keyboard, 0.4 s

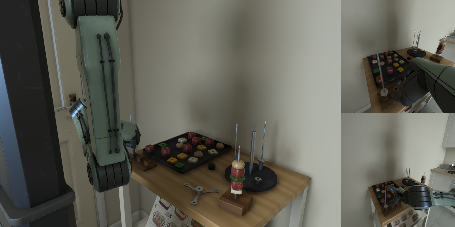R -176 480 1071, 7 84 54, 99 -1 -12, 11, tips 19 35 149, 21 78 150, 8 53 89, -13 48 80. Base. Camera 584, 0 32 95, 100 1 0

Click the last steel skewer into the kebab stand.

> f3 w5 x1
